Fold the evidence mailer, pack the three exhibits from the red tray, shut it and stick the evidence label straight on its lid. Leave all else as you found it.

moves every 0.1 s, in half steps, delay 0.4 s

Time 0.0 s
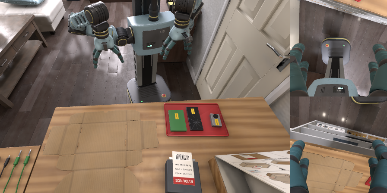C552 R455618397500600500595500531112t519434631i519566631m481566631r481434631e411599448 L538610403500600500405500469112t519566631i519434631m481434631r481566631e565585468

R501498502 L501500504
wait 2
R501500504e497498500 L503500503e504490502
Re494494500 Le508480503
Re492492499 Le512470505
Re492490499 Le514468507
Re490488498 Le514464507
R501500502e489486499 Le515460505
Re489482499 Le515456505
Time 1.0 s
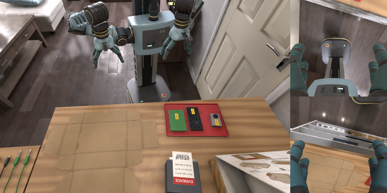C552 R455618397500600500595499531112t519434631i519566631m481566631r481434631e410598448 L538610403500600500405500469112t519566631i519434631m481434631r481566631e566582469

Re486482499 Le515452505
Re486480499 Le515450505
Re486478499 Le514448504
Re486476499 Le513446502
Re486476499 L501500502e513446500
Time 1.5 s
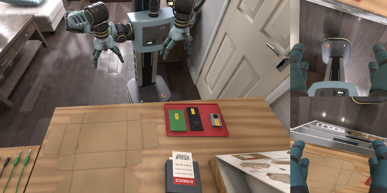C552 R455618397500600500595499531112t519434631i519566631m481566631r481434631e408595448 L538610403500600500405500469112t519566631i519434631m481434631r481566631e568575471

Re486476499 Le512446498
Re487476500 Le512446498
Re487474500 Le510446497
Re488472502 L501498504e509446495
Re490472501 Le506448495
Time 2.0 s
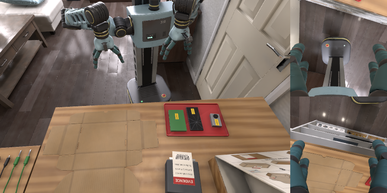C552 R455618397500600500595500531112t519434631i519566631m481566631r481434631e405590448 L538610403500600500405500469112t519566631i519434631m481434631r481566631e572562471

Re490474501 Le505450493
Re490474501 Le503452492
Re491472502 Le505454490
Re491472502 Le504454489
Re493470501 Le502454490
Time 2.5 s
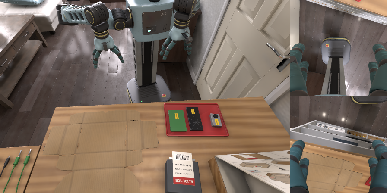C552 R455618397500600500595500531112t519434631i519566631m481566631r481434631e403585448 L538610403500600500405500469112t519566631i519434631m481434631r481566631e574553471

Re494470502 Le501454489
Re494470502 Le501458489
Re494472502 Le501462489
R500496503e497474503 Le499468490
R500496503e497476503 Le499472490
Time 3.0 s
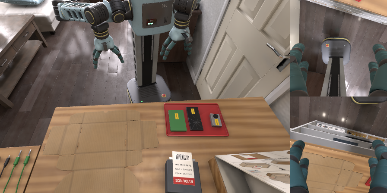C552 R455618397500600500595500531112t519434631i519566631m481566631r481434631e401578448 L538610403500600500405500469112t519566631i519434631m481434631r481566631e574541469

Re498478501 Le498478491
Re498482501 L503496503e499480493
Le498484494
hold
R503496503
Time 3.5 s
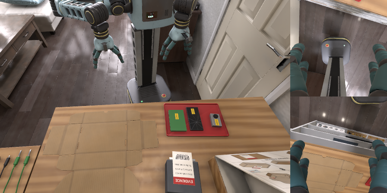C552 R455618397500600501595499531112t519434631i519566631m481566631r481434631e400574449 L538611403500600500405500469112t519566631i519434631m481434631r481566631e575535467

Re500494500 L500498503e499496496
Le500498497
hold
hold
hold
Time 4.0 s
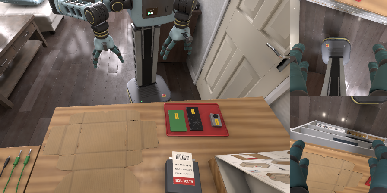C552 R455618397500600500595499531112t519434631i519566631m481566631r481434631e400572449 L538610403500600500405500469112t519566631i519434631m481434631r481566631e574531467

L500498503
L490502503499500508500
L467506504500500521500e510508494
L436512505500500540500e519514489
L402508502497498561500e528520484
L374498497495492580500e541528481
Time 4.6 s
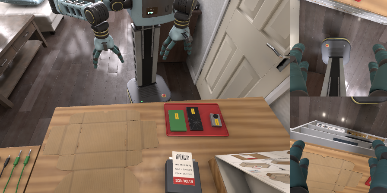C552 R455618397500600500595499531112t519434631i519566631m481566631r481434631e400571449 L538610403500600500405500469112t519566631i519434631m481434631r481566631e574531466

L358476487494480597500e554536477
L356450470491466610500e564548474
L377424445492446614500e573556475
L419410417494424613500e583568477
L477414393505402604500e588578480
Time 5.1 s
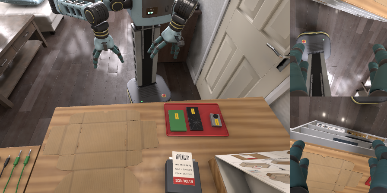C552 R455618397500600500595499531112t519434631i519566631m481566631r481434631e400571449 L519612403464593499412466467112t519566631i519434631m481434631r481566631e579533464

L544444379517384588500e592586487
L607496385537374565500
L654564413559372542500e592602503
L686616462578380518500e594606515
L707642515586396493500e594600530
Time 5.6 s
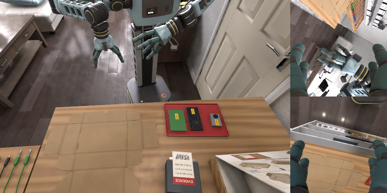C552 R455618397501600500595499531112t519434631i519566631m481566631r481434631e400571449 L498595387417544465481420443112t519566631i519434631m481434631r481566631e592544460

L726632565587422470500e591576548
L737600603582450451500e594556570
L738562631577478445500e591540585
L724534651575498446500e585530596
L697514663572512455500e572524596
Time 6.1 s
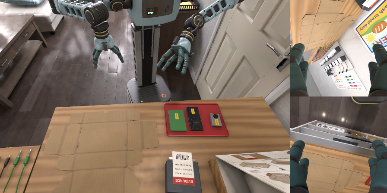C552 R455618397501600500595499531112t519434631i519566631m481566631r481434631e400571449 L533611374458556429553452430112t519566631i519434631m481434631r481566631e611563461

L666502666570520464500e554522585
L632492658563524475500e542514577
L604488640555524482500e530514563
L579484614545522488500
L553486584533518493500
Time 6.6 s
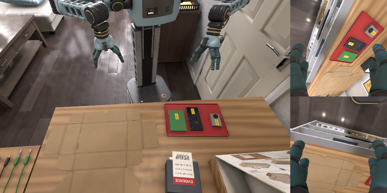C552 R456618397501600500595499531112t519434631i519566631m481566631r481434631e400572449 L579623402492593465548473417112t519566631i519434631m481434631r481566631e631572479

L531490552
L514494525512506498500
L506498510
hold
L500500503502500499500
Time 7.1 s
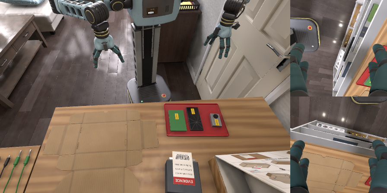C552 R456618397500600500595499531112t519434631i519566631m481566631r481434631e400571449 L598621427499600496533497405112t519566631i519434631m481434631r481566631e638575494

hold
hold
R503500503499498498500
R512500505500492494500
R531502508501482486500
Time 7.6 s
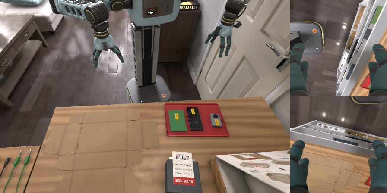C552 R456618397500600500595500531112t519434631i519566631m481566631r481434631e400571449 L599621429500600500531500405112t519566631i519434631m481434631r481566631e638575495

R550502512503470476500
R572502517503458463500
R595496522501446452500
R616490528498438442500
R632476532493434430500
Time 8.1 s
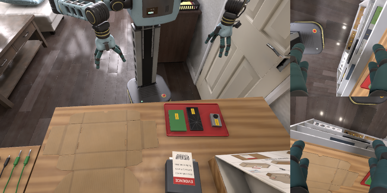C552 R459618398505600501593495537112t519434631i519566631m481566631r481434631e400571449 L599621429500600500531500405112t519566631i519434631m481434631r481566631e638575494

R646462533485432418500e510490487
R654444529476436407500e508492488
R654426521465446401500e510492487
R647412506456460399500e510494487
R635402485447476401500e511498482
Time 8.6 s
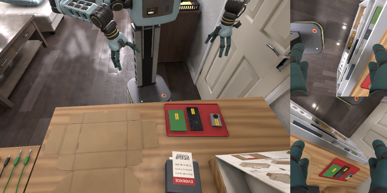C552 R481616403539592509563467570112t519434631i519566631m481566631r481434631e401570447 L599621429500600500531500405112t519566631i519434631m481434631r481566631e638575494

R617402461439498407500e513500481
R593412434436520418500e513506478 L501498502
R565434410434540438500e513508478
R537468392435556464500e518508474
R508510383441568492500e518510474
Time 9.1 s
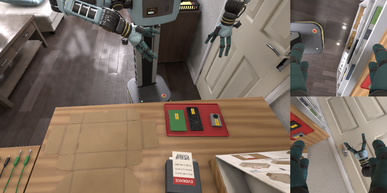C552 R516597403588546507508470595112t519434631i519566631m481566631r481434631e404566442 L599621429500600500531500405112t519566631i519434631m481434631r481566631e638575494

R481556388450572524500e518512474
R456600406462570554500e518514474
R437638435475558582500e519518473
R420664468492542604500e521518472
R411662500506524615500e525514471
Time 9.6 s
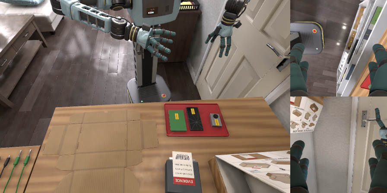C552 R524590383592518466533506594112t519434631i519566631m481566631r481434631e407567438 L599621429500600500531500405112t519566631i519434631m481434631r481566631e638575494

R406640520519508618500e527514469
R410596530529496612500e532510467
R419550532539486601500e534510466
R436512542547476586500e538510465
R453488553553466568500e532512470
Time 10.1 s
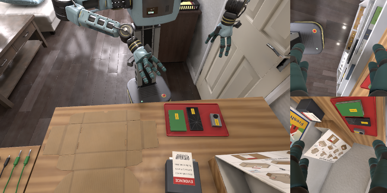C552 R508622372547562437542547578112t519434631i519566631m481566631r481434631e411571432 L599621429500600500531500405112t519566631i519434631m481434631r481566631e638575495

R465474564555458553500e530512474
R475468569555454540500e526512478
R481466567550456528500e526508481
R487466559545460519500e518510484
R489470546536468511500e514510488
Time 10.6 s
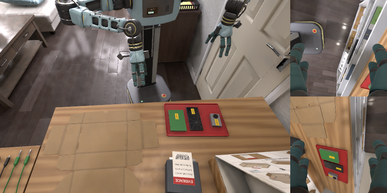C552 R494628379511592463504537593112t519434631i519566631m481566631r481434631e416573427 L599621429500600500531500405112t519566631i519434631m481434631r481566631e638575495

R493478532525476508500
R496488520514486504500
hold
hold
hold
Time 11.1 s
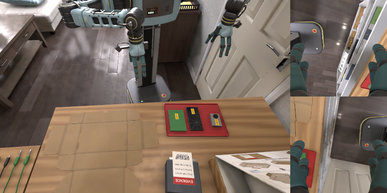C552 R491622392501600496473504596112t519434631i519566631m481566631r481434631e420575424 L599621429500600500531500405112t519566631i519434631m481434631r481566631e638575495

hold
hold
hold
R498498504
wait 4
B501497498
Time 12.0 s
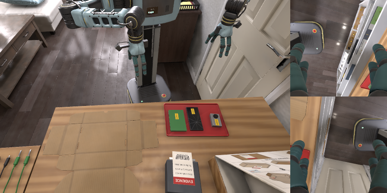C552 R490621394500600500469500595112t519434631i519566631m481566631r481434631e421575424 L599621429500600500531500405112t519566631i519434631m481434631r481566631e638575495

B504488495
B508477490
B512467485
B515457481
B518449477
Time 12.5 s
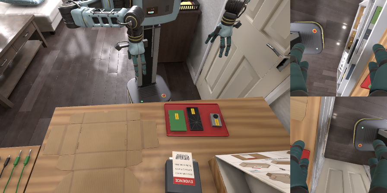C552 R490621394500600500469500595112t519434631i519566631m481566631r481434631e420575424 L599621429500600500531500405112t519566631i519434631m481434631r481566631e638575494

B520442475
B521438472
B522435471
B522435470
B522435471
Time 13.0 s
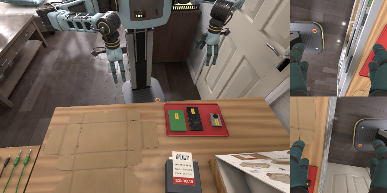C552 R464621382500600500475500597112t519434631i519566631m481566631r481434631e400575417 L575621410500600500524500403112t519566631i519434631m481434631r481566631e621575475

B521438473
B520444475
B517451478
B514459481
B511468486
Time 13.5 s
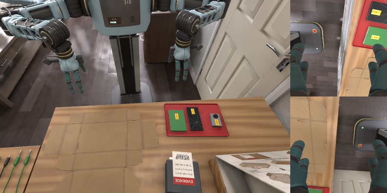C552 R421621367500600500485500599112t519434631i519566631m481566631r481434631e362575409 L535621383500600500514500401112t519566631i519434631m481434631r481566631e588575444

B508479491
B504490496
hold
hold
hold
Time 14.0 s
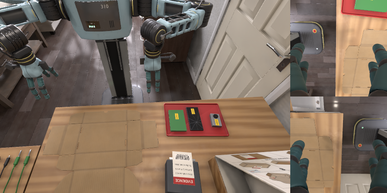C552 R392621360500600500492500600112t519434631i519566631m481566631r481434631e333575406 L506621368500600500507500400112t519566631i519434631m481434631r481566631e562575423

hold
hold
hold
hold
hold
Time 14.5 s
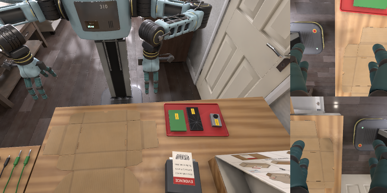C552 R391621359500600500493500600112t519434631i519566631m481566631r481434631e330575405 L506621367500600500507500400112t519566631i519434631m481434631r481566631e559575421

R505512459486500499500t500509500i500491500m500491500r500509500 L503512461486500499500t500491500i500510500m500510500r500491500
R505526417475500498500t500512500i500488500m500488500r500512500 L502526416470500499500t500488500i500512500m500512500r500488500
R509538382463500497500t500511500i500489500m500489500r500511500 L504538381458500497500t500489500i500511500m500511500r500489500
R509542369461500497500t500511500i500489500m500489500r500511500 L505540370453500498500t500489500i500511500m500511500r500489500
R511542367458500497500t500511500i500489500m500489500r500511500 L506540369452500496500t500489500i500511500m500511500r500489500
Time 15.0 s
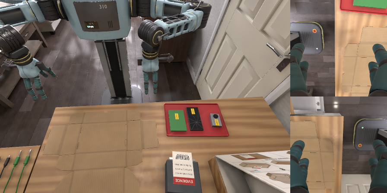C552 R391621359500600500493500600112t519434631i519566631m481566631r481434631e330575405 L505621367500600500507500400112t519566631i519434631m481434631r481566631e559575421

R509540369455500496500t500502500i500496500m500496500r500504500e529516473 L506540371449500496500t500498500i500504500m500504500r500496500e478516471
R509542372455502496500t500510500i500483500m500483500r500517500e518506484 L506540371449500496500t500490500i500516500m500516500r500483500e475520471
R509540369455502496500t500503500i500496500m500496500r500504500e535522473 L506540371449500496500t500497500i500504500m500504500r500496500e483514483
R509540369455500496500t500508500i500489500m500489500r500511500e539534472 L506540369449500496500t500492500i500511500m500511500r500489500e468534469
R511542367455500496500t500499499i500503499m500503499r500497499e548538467 L506542369449500496500t500501499i500497499m500497499r500503499e460536463
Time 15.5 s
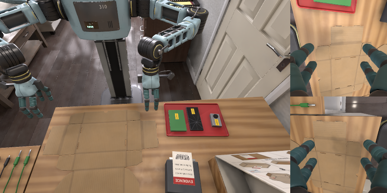C552 R393629334502597477493523597079t519453631i519549632m481549632r481451632e335579400 L506628342502596473507473404079t519547631i519452632m481452632r481549632e555578416

R510546370455500496500 L506546371452500496500
R509550374458500497500t500497500 L505550377455502496500t500503500
R507572394469500498500 L504572394466502497500
R505588417 L505588417i500499500m500499500
R504574449 L504574449
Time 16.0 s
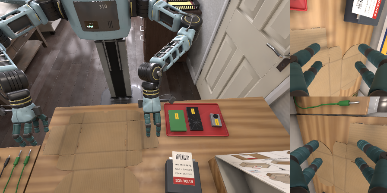C552 R394638306503586449494551586066t519458631i519540631m481540631r481460631e343583394 L507637314504582443506443418066t519542631i519460631m481460631r481540631e549583409

R502542477
hold
hold
hold
hold
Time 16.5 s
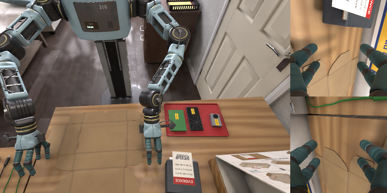C552 R395652286504577437495563577072t519456631i519544631m481544631r481456631e357592387 L508652294504571430504430429072t519544631i519456631m481456631r481544631e537592401

R498522504t500498500i500502500m500502500r500498500 L497522505t500502500i500498500m500498500r500502500
R497540508 L493540511500498500500
R496546511 L493546514
R498536510 L496534514
R498522510r500499500 L499520511
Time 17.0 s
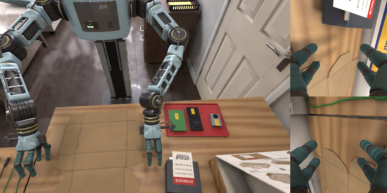C552 R395653286504577436495564576072t519456631i519544631m481544631r481456631e358593387 L508653294505571429504429430072t519544631i519456631m481456631r481544631e536593401

L501508507
Ri500502500
R500502503m500503500
Ri500504500m500504500 Li500498500m500498500
Ri500505500m500505500
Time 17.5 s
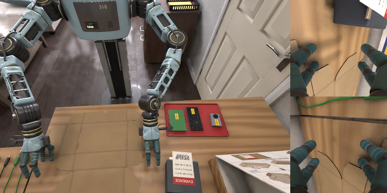C552 R395660287504577436495564576073t519454631i519544631m481544631r481455631e358596388 L507659296505571429505429430075t519546631i519455631m481455631r481545631e535596401

R501502510i500506500 L499502508i500497500m500497500
R500502524503500500500m500506500 L500502521503500500500
R498504547508500501500i500507500 L499504543510500502500i500496500m500496500
R496506572517502501500m500507500 L496506566520500502500
R493508590524502500500i500508500m500507500 L496508585528500502500i500495500m500495500
R492510599528500502500i500508500m500508500 L494510595534502503500i500494500m500494500
R492512602531500502500i500508500e459484519 L492512599537502503500
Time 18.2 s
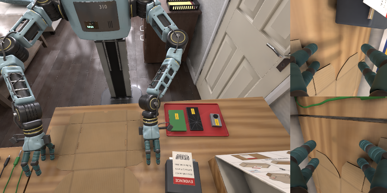C552 R395660289504577436495564577073t519454631i519543631m481543631r481454631e357596388 L507660298505571430505430429073t519546631i519456631m481456631r481545631e536597402

R492512602531500502500i500509499m500508499 L492514599539502503500i500494500
R492514604533500501500 L493516600539500503500i500493500m500493500
R490516606534500503500m500508499 L492516602539500503500m500493499
R491514592528500502500i500508499 L494514589533500501500m500492499
R495512565520500502500 L496512564524500500500i500492499
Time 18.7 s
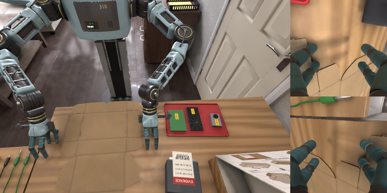C552 R394661307503586450495551586074t519454631i519545632m481545632r481454631e348594393 L506661315504584445506445417074t519546631i519456631m481456631r481545631e544594407

R497506537514500501500 L499508535516500500500i500492499m500493499e502490499
R500500516511500501500 L499500514511500501500i500492499e496494495
R498490520514500501500m500505499 L498492525517500501500e499488496
R497478542525500502500 L497482561528500502500
R494474570531500502500i500498500m500499500 L495480602537500503500i500501500m500499500
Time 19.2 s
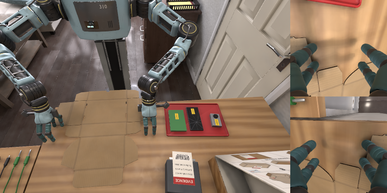C552 R393663325502594466495534594077t519454631i519547631m481547631r481454631e341592397 L505663332502594465506465407075t519546631i519455631m481454631r481545631e549592411

R494480589537498503500i500495500m500496500 L491486628537500503500i500504500m500502500
R494490582531498502500i500494501m500495501 L490498640534500503500i500505500m500505500
R497496552523500502500 L490506643533500501500i500504500
R500500524511500501500 L492508617527500501500
L495504575
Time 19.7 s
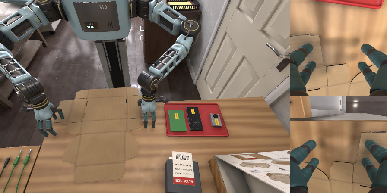C552 R392661333501598481494519598081t519454631i519552631m481551630r481454631e340590397 L505661344501598481507481402081t519546631i519449631m481449630r481546631e550589412

R500500503i500499500m500499500 L497502534510500502500
hold
hold
hold
hold
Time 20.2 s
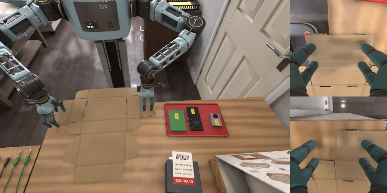C552 R392660342500600493494507600076t519454631i519547631m481547631r481454631e338590399 L503662367501600498507498400076t519546631i519453631m481453630r481546631e557589419

hold
L500498503
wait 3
R492474506508540491500t500511500i500489500m500488500r500512500e493488504 L501514507
R485448510517580480500e482482513 L502528512
R479426513522612471500t500511500i500489500m500489500r500512500e471476522 L502536512
R478422514527622469500t500501500i500499500m500499500r500502500 L501530507
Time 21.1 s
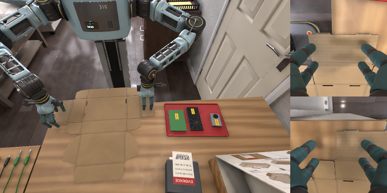C552 R392660342500600493494507600076t519454631i519546631m481546631r481454631e338590399 L503662368500600500507500400076t519546631i519453631m481453630r481546631e557589420

R479424510532622467500t500507499i500489499m500489499r500511499 L498520504
R483432504541620465500t500505500i500495500m500495500r500504500 L498512504499500498500m500500501
R489440496550616463500i500495500r500504500 L500512503494500500500
R492446491556612460500t500508499i500488498m500488498r500512498 L500512506484500500500i500500501m500500501
R494448490557610459500t500501500i500499500m500499500r500500501 L501510507473500499500
